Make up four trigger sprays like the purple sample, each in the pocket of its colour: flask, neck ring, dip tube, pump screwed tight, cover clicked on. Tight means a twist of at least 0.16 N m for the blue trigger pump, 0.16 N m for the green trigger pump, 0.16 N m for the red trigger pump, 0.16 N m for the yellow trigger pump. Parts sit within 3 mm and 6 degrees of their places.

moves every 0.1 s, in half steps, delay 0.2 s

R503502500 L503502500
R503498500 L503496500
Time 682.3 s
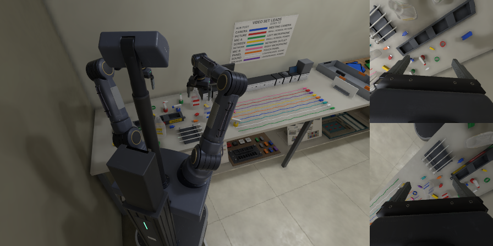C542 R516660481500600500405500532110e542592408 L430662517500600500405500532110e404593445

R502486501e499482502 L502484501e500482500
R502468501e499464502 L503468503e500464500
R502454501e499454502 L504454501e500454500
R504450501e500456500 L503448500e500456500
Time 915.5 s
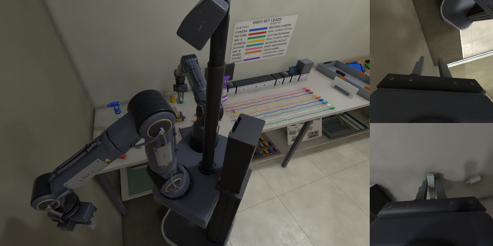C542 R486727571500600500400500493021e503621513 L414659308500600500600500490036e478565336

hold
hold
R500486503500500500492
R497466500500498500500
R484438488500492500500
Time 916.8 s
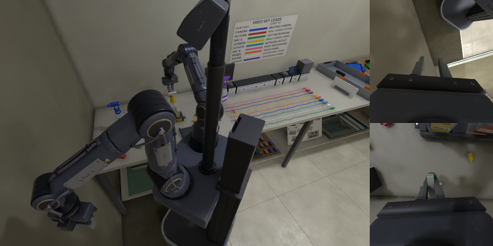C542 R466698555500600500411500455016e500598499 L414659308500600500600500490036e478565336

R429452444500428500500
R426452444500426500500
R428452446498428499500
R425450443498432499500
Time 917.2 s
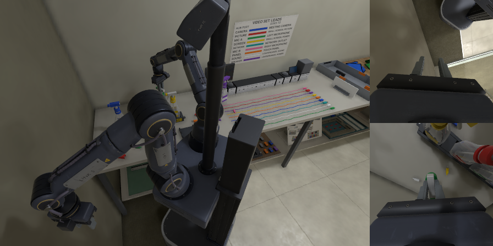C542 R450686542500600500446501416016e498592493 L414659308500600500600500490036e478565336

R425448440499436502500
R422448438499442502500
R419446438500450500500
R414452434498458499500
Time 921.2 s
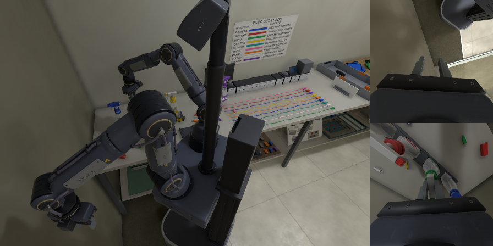C542 R413678501500600500443500418016e480589476 L414659308500600500600500490036e478565336

R500504503500608500500
R500504503500610500500
R500504503500610500500
R500504503500610500500
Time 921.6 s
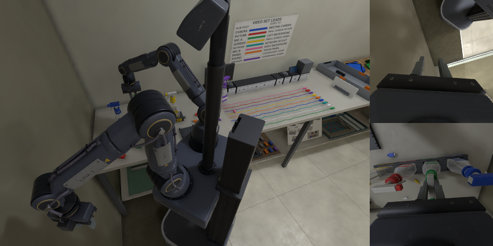C542 R413678501500600500401500484016e478588470 L414659308500600500600500490036e478565336

R499504502500608500500
R499504502500610500500
R500504503500610500500
R500504503502612501500
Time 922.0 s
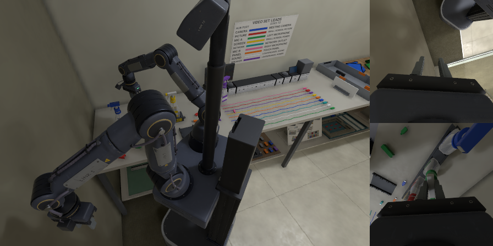C542 R413678501500600500421500561016e474588465 L414659308500600500600500490036e478565336

R500504503502610501500
R499504502500590500500
R500504503500574500500
R500504503502550501500
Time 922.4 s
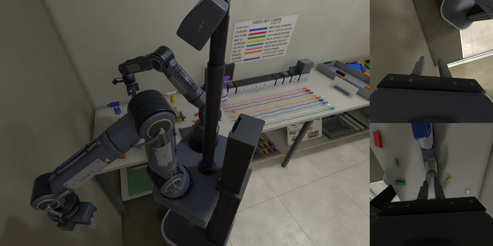C542 R414678501500600500489500599016e471589459 L414659308500600500600500490036e478565336

R500504503500532500522
hold
R499504504500504500500
hold
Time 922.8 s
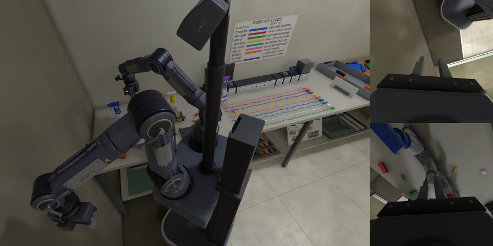C542 R413678501500600500530500596016e469590456 L414659308500600500600500490036e478565336

hold
R499504502500500500500
hold
hold
R500502503
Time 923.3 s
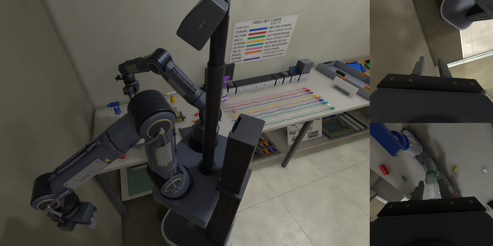C542 R413678501500600500532500595038e469590456 L414659308500600500600500490036e478565336

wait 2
R500488503500492500500
R500472503500482500500
R499468502500462500500
R500476503500442500500
R500486503498416499500
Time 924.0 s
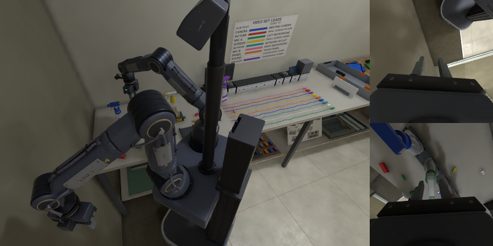C542 R413675501500600500526500597038e470589456 L414659308500600500600500490036e478565336

R500496503498396499500
R500502503500386500500
R500504503500386500500
R502504501500386500500
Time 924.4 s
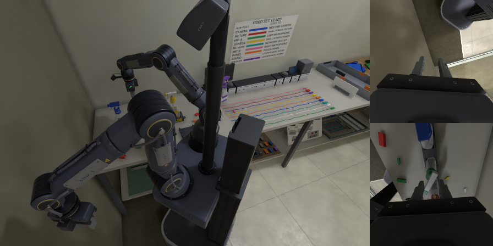C542 R413671501500600500467500595038e474587460 L414659308500600500600500490036e478565336

R499502502500386500500
R500502503500384500500
R500504503498386499500
R500504503498384499500
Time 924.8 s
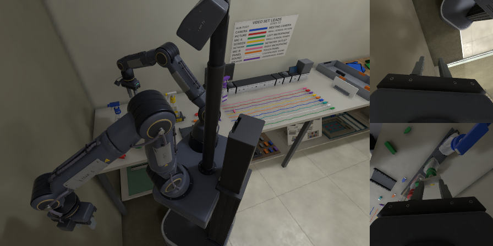C542 R413671501500600500407500537038e477586466 L414659308500600500600500490036e478565336

R500502503500386500500
R500504503500386500500
R500504503500384500500
R499504502500384500500
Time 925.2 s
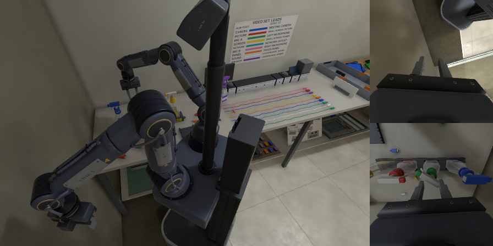C542 R413671501500600500411500455038e480587471 L414659308500600500600500490036e478565336

R499502502500384500500
R500504503500386500500
R500504503500384500500
R500504503498384499500
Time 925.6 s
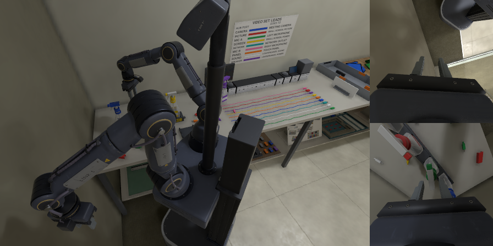C542 R413671501500600500475500403038e483588476 L414659308500600500600500490036e478565336

R500502503500386500500
R500502503500386500500
R499502502500386500500
R499504502500386500500
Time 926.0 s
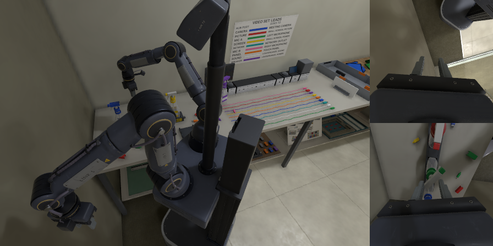C542 R413671501500600500557500418038e485590481 L414659308500600500600500490036e478565336

R500504503500386500500
R500504503500386500500
R500504503500386500500
R500504503500384500500
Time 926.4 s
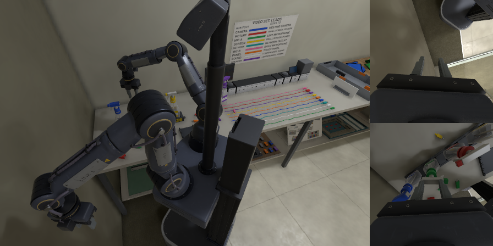C542 R413671501500600500599500489038e487592486 L414659308500600500600500490036e478565336

R500506503500388500500
R499512502500408500500
R499520502500428500500
R500530503500452500500
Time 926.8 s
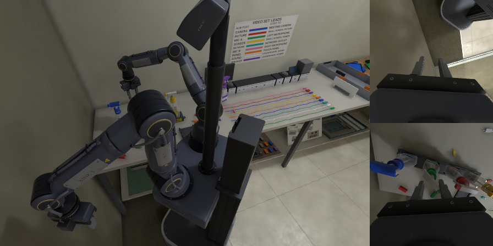C542 R413671501500600500574500567038e488595490 L414659308500600500600500490036e478565336

R500536503500472500500
R500530503500488500500
R499518502500496500470
hold
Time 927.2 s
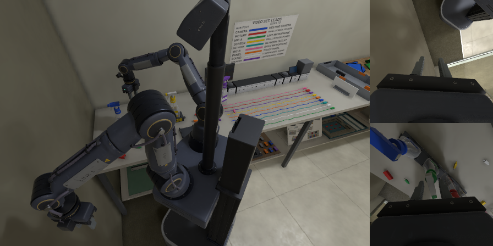C542 R413676501500600500543500590038e488598492 L414659308500600500600500490036e478565336

hold
hold
hold
hold
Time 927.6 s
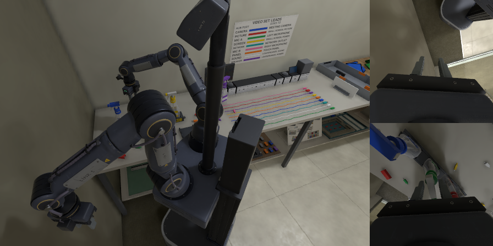C542 R413678501500600500541500591031e488599493 L414659308500600500600500490036e478565336

hold
hold
R500504503500524500500
R500504503500552500500
R500504503500582500500
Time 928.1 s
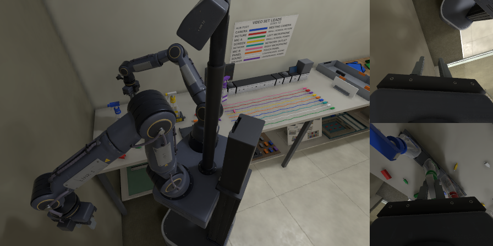C542 R413678501500600500541500591017e488599493 L414659308500600500600500490036e478565336

R500504503499604502500
R500504503499616502500
R499504502500618500500
R499504502500616500500
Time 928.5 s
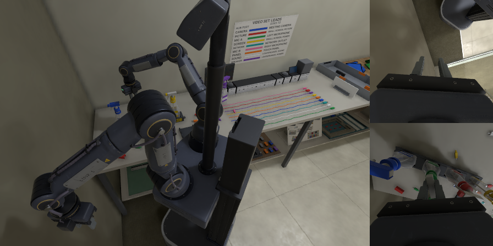C542 R413678501500600500583500556017e487596490 L414659308500600500600500490036e478565336

R500504503499616502500
R500504503499618502500
R499504502500618500500
R499504502502620501500e492490482
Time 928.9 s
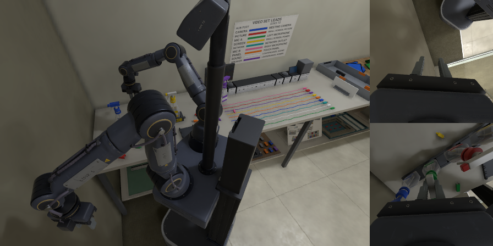C542 R413679501500600500596500472017e485594485 L414659308500600500600500490036e478565336

R500504503502618501500
R499504504500616500500
R499504504500616500500
R500504503502616501500
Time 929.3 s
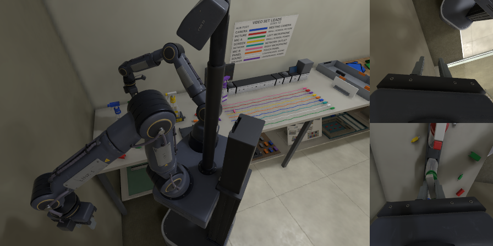C542 R413679501500600500539500408017e483591481 L414659308500600500600500490036e478565336

R500504503502616501500
R499504504500618500500
R499504504501616498500
R500504503501616498500
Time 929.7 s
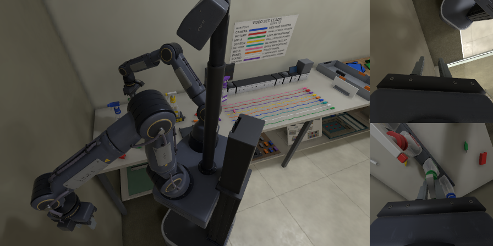C542 R413679501500600500455500411017e480590476 L414659308500600500600500490036e478565336

R500504503503620500500
R500504503502620501500
R500504503500616500500
R500504503500618500500
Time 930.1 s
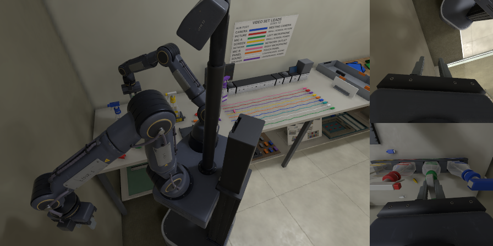C542 R413679501500600500403500477017e477589470 L414659308500600500600500490036e478565336

R500504503501618498500
R500504503501618498500
R500502503500614500500
R500502503500596500500
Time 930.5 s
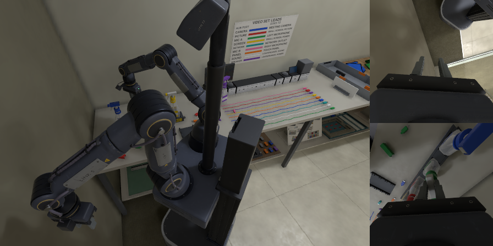C542 R413679501500600500420500559017e474589464 L414659308500600500600500490036e478565336

R499502502500574500500
R499504502500550500500
R499504502500528500519
R500504503500514500500
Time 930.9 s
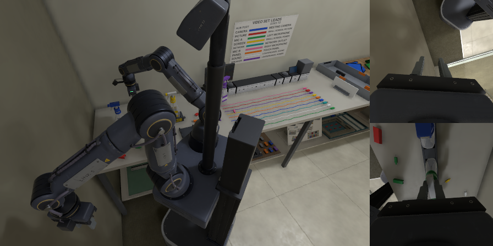C542 R413679501500600500479500598017e471589459 L414659308500600500600500490036e478565336

R500502503500506500500
hold
hold
hold
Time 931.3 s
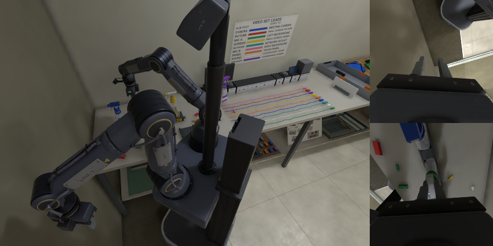C542 R413679501500600500493500600021e470590458 L414659308500600500600500490036e478565336

R500502503500498500500
R500488503500492500500
R500474503500482500500
R499470502500462500500
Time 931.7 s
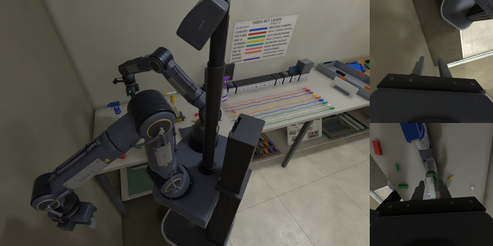C542 R413679501500600500492500600036e470589458 L414659308500600500600500490036e478565336

R500476503500442500500
R500486503498416499500
R500496503498398499500
R500502503500392500500
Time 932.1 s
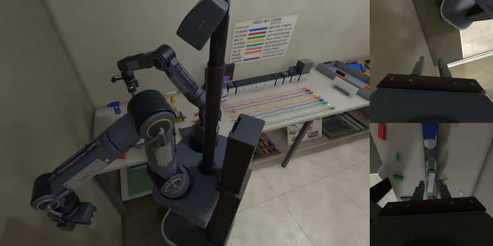C542 R413672501500600500458500591036e473587459 L414659308500600500600500490036e478565336

R500504503500388500500
R500504503500386500500
R500502503500388500500
R500502503498388499500
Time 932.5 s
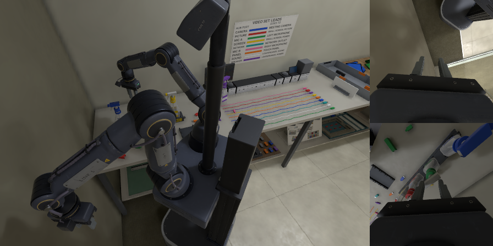C542 R413672501500600500405500532036e476586465 L414659308500600500600500490036e478565336

R500504503498386499500
R500504503500386500500
R499504502500388500500
R499502502500388500500
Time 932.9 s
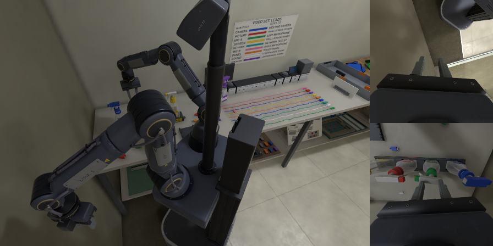C542 R413672501500600500413500451036e479587470 L414659308500600500600500490036e478565336

R500504503500390500500
R500512503500406500500
R500522503500430500500
R499530502498454499500
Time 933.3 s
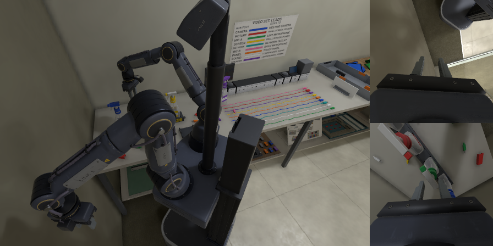C542 R413672501500600500476500403036e482588475 L414659308500600500600500490036e478565336

R500534503498472499500
R500528503500488500500
R500520503502496501472
hold
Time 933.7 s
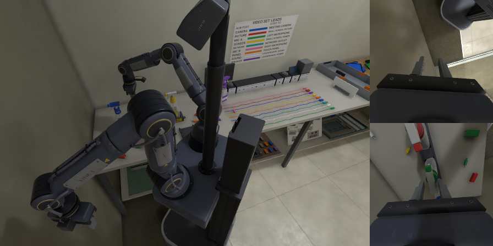C542 R413678501500600500507500400036e482590479 L414659308500600500600500490036e478565336

hold
hold
hold
hold
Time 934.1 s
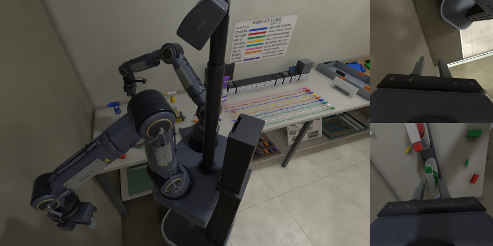C542 R413679501500600501508501400027e482591479 L414659308500600500600500490036e478565336

hold
hold
R502504501498524499500
R502504501498552499500
R499504502500578500500
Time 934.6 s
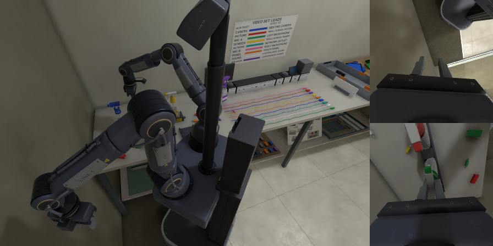C542 R413679501500600501508501400017e482591479 L414659308500600500600500490036e478565336

R499504502500600500500
R500504503500612500500
R500504503499614502500
R499504502499614502500
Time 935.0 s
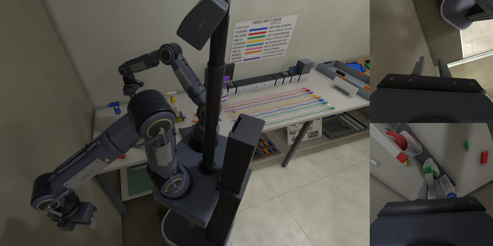C542 R413679501500600501455501411017e480590475 L414659308500600500600500490036e478565336

R499504502499612502500
R499504502499614502500
R500504503500614500500
R499504502500612500500
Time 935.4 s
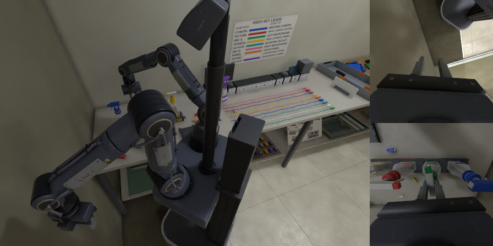C542 R413679501501600500403501474017e477589470 L414659308500600500600500490036e478565336

R499504502500616500500
R500504503502614501500
R500504503502610501500
R500502503502596501500
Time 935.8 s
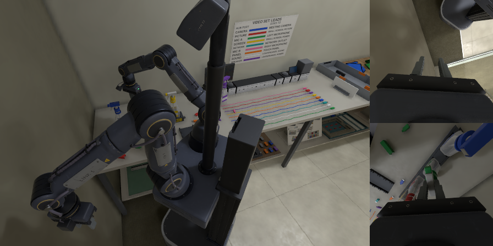C542 R413680501501600500417501556017e473589464 L414659308500600500600500490036e478565336

R499502504500576500500
R499502504500560500500
R500502503502546501500
R500502503502526501500
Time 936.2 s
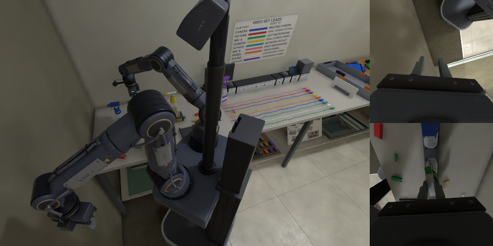C542 R413680501500600499472501596017e470590459 L414659308500600500600500490036e478565336

hold
hold
hold
hold
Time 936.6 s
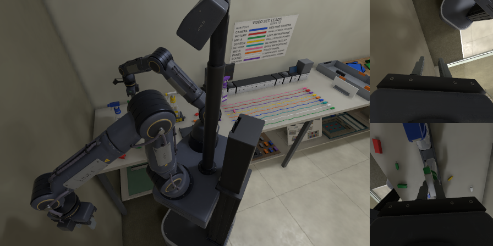C542 R413680501500600500489500599018e470590458 L414659308500600500600500490036e478565336

hold
hold
hold
R502502504500508500513
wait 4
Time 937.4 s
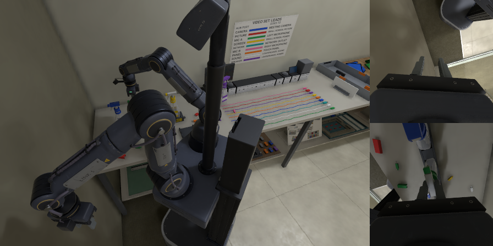C542 R414680502499600499490500599023e470589458 L414659308500600500600500490036e478565336

hold
hold
hold
hold
hold
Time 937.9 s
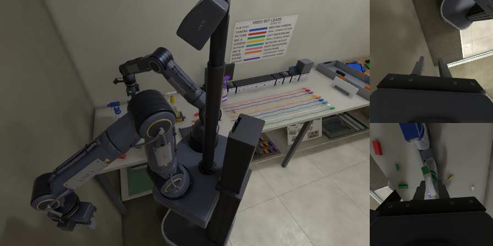C542 R414680502500600500493500600031e470589458 L414659308500600500600500490036e478565336

R499504502
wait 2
R499502502
hold
R499500502
R502486501
R503468500500500500511
R509458489500496500500
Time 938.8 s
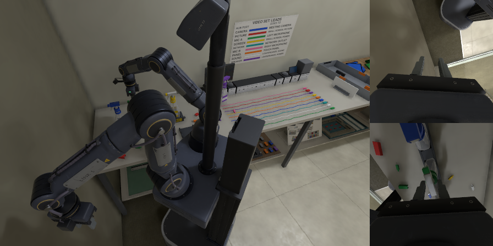C542 R413679501500600500493500600031e469590458 L414659308500600500600500490036e478565336

R521460473500488500500
R541484446500478500500
R558516423501468498500
R565538413500454497500
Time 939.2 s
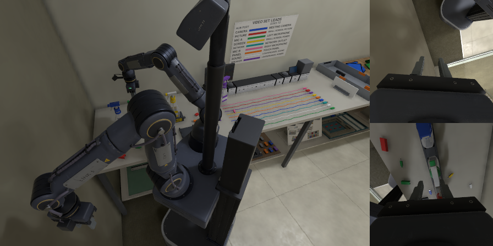C542 R417670497499600500487500599042e474585455 L414659308500600500600500490036e478565336

R563548415498442499500
R561552418498432499500
R555552424500426500500
R553560429500424500500
